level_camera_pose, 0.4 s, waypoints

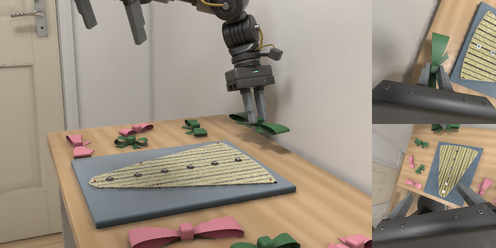R -121 60 749, 17 88 44, 78 15 -60, 110. L 173 286 994, 20 93 -32, -85 0 -53, 21. Camera 1114, 0 29 96, 100 -1 0
R470515437517588544578515440110 L543572498520593468415500447021

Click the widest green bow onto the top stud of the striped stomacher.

L532568473515593467409499458012
